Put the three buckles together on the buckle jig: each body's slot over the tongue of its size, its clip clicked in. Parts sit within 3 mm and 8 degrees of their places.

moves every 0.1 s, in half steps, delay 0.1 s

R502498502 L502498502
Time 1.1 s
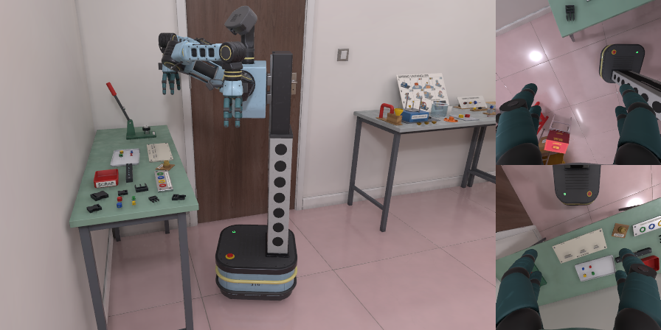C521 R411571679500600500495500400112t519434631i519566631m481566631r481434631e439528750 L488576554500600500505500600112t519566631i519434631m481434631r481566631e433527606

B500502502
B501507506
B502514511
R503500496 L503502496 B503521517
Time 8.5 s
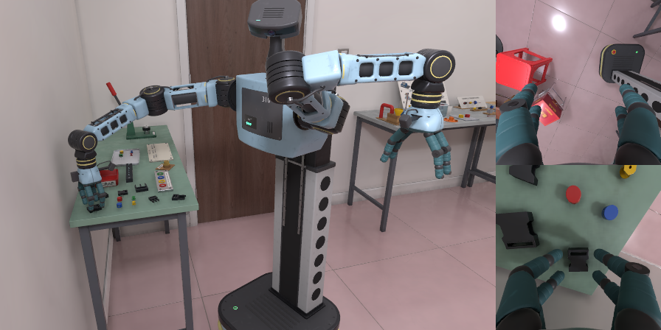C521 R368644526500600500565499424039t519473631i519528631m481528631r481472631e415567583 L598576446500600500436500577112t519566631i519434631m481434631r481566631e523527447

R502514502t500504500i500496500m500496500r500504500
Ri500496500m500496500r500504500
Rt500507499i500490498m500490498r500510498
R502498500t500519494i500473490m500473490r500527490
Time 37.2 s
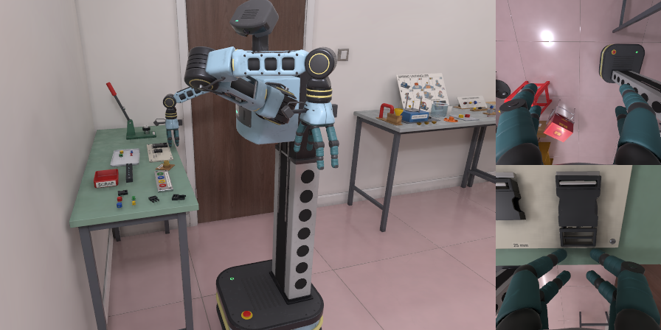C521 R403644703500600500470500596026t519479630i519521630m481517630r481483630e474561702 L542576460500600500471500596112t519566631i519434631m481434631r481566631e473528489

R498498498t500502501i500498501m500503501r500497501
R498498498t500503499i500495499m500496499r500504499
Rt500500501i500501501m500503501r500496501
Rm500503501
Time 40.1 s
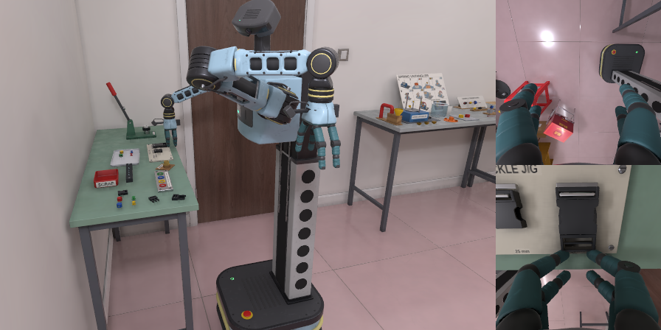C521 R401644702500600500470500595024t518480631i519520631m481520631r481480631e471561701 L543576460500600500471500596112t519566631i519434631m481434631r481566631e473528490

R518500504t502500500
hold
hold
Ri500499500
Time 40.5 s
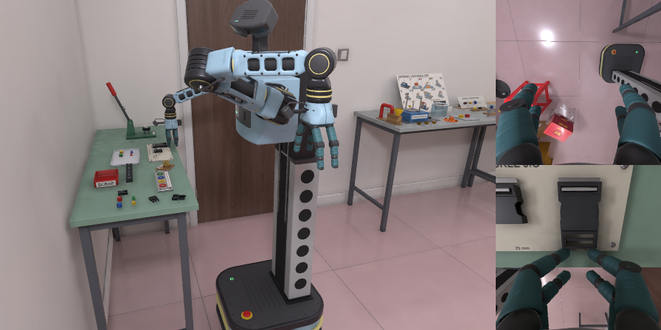C521 R402644703500600500470500595024t520481631i519521631m481520631r481480631e474562702 L542576460500600500470500596112t519566631i519434631m481434631r481566631e473528489

Rt500499500
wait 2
Rt499499500
Rt498500500
Rt499500500
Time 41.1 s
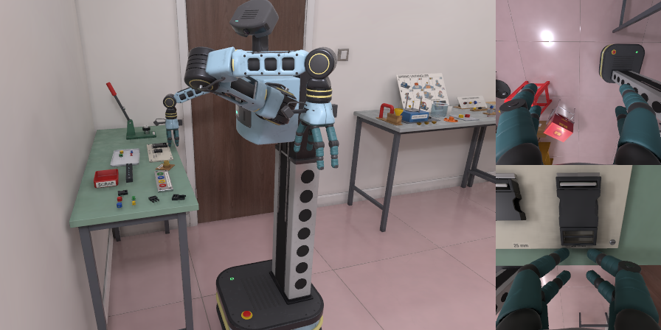C521 R403644703500600500470500595024t519480631i519520631m481520631r481480631e475562702 L542576460500600500471500596112t519566631i519434631m481434631r481566631e473528489

Rt499500500
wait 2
R502474498
R502448492t500494500i500506500m500507500r500494500
R500426461t500493500i500507500r500493500
R495420422
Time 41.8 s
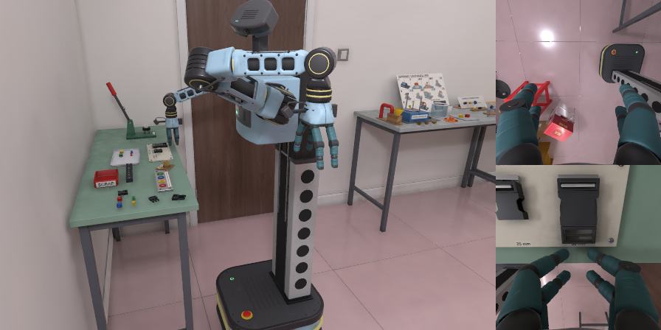C521 R403638701499600500470500595032t519475631i519524631m481524631r481476631e477562703 L542576460500600500471500596112t519566631i519434631m481434631r481566631e473528489

R490436380
R485456352500498498500
R484478336m500501500
R486490328
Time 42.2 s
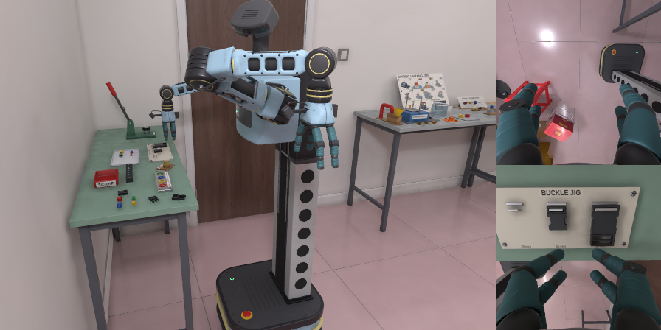C521 R401630684500600501470499595038t519473631i519527631m481527631r481473631e472561702 L542576460500600500471500596112t519566631i519434631m481434631r481566631e473528489

R486496326498498500500
R487498324498496500500
R487500324e398488451
R487500324e392484437 Le500494500
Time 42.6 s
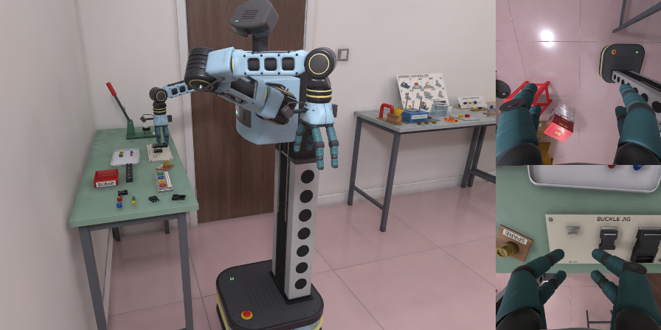C521 R398629656500600501468499595038t519473631i519527631m481527631r481473631e458560696 L542576460500600500471500596112t519566631i519434631m481434631r481566631e473528489

R485500323498498502500e391486425
R485500323498498502500e391486411
R487498324498496500500e394490399
R484498325e401490386
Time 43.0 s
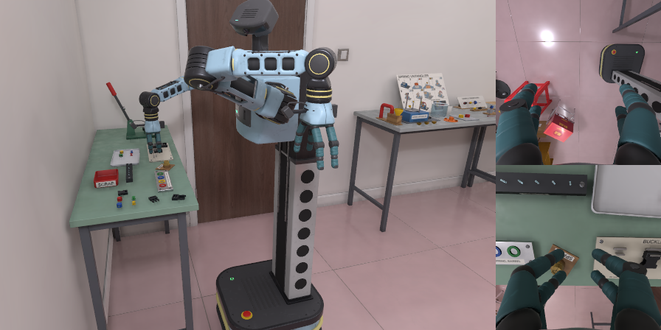C521 R395630625500600501467499594038t519473631i519527631m481527631r481473631e441557683 L542576460500600500471500596112t519566631i519434631m481434631r481566631e473527489

R485498323e409496376
R485500323498498502500e418498361
R485498323
R484500325498496502500
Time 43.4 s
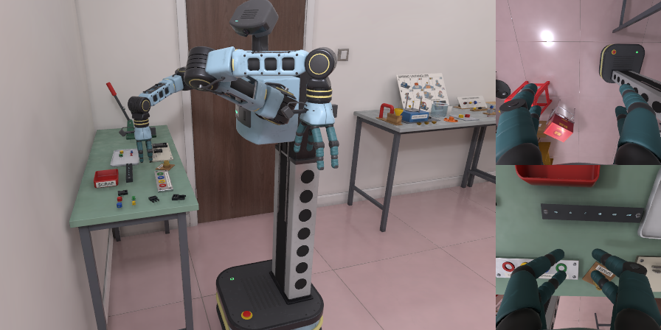C521 R392630597501600501466499594038t519473631i519527631m481527631r481473631e427557662 L542576460500600500471500596112t519566631i519434631m481434631r481566631e473528489

R486504328
R486510334
R488524355
R493536384e500524380
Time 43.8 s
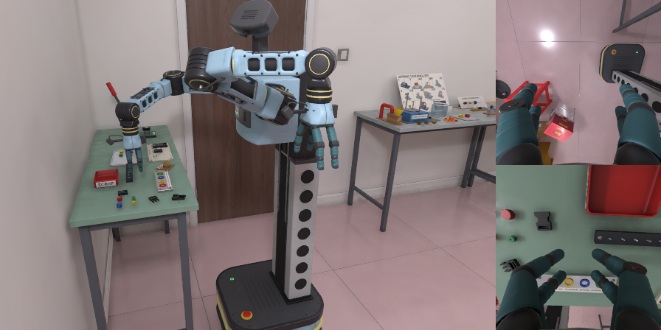C521 R389631570501600501464500593038t519473631i519527631m481527631r481473631e421560637 L542576460500600500471500596112t519566631i519434631m481434631r481566631e473528489

R494544427e503524413
R497542463e506522452
R498530487
hold
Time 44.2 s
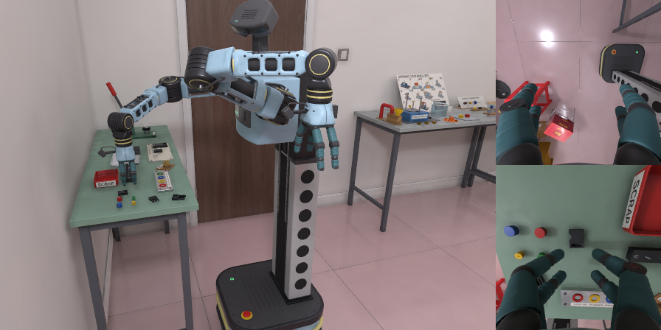C521 R389638561501600501464500593038t519473631i519527631m481527631r481473631e422563627 L542576459500600500471500596112t519566631i519434631m481434631r481566631e473527489

R500506502
hold
hold
hold
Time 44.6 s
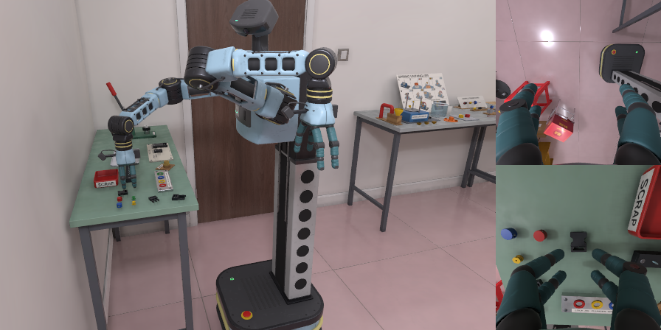C521 R388639561500600500464500593038t519473631i519527631m481527631r481473631e422564627 L542576460500600500471500596112t519566631i519434631m481434631r481566631e473527489

hold
hold
R499498504
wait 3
R504514503
R505528503
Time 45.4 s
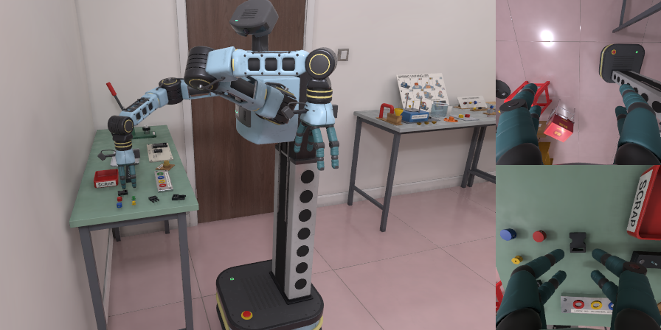C521 R388639561500600500464500593038t519473631i519527631m481527631r481473631e422564627 L542576460500600500471500596112t519566631i519434631m481434631r481566631e473527489

R505540503502498500500
R504540503t500506500i500494500m500495500r500505500
R504532503t500510500i500490500
R502524502t500505500i500495500m500495500r500505500
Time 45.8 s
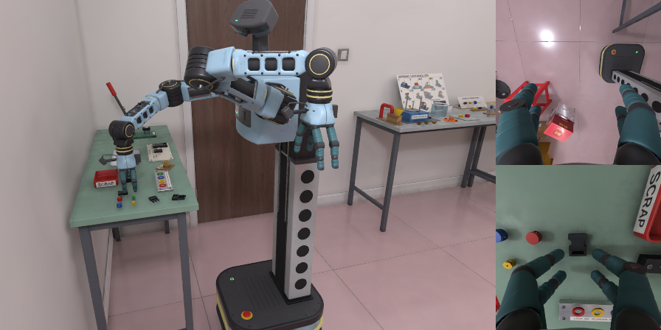C521 R389645561500600501464499593033t519476631i519525631m481525631r481475631e422567626 L542576460500600500471500596112t519566631i519434631m481434631r481566631e473527489

Rt500505500i500495500m500495500r500505500
Rt500499500i500500499m500495500r500505500
R502506502t500501500i500498500m500498500r500501500
Rt500505498i500490497m500493497r500506498
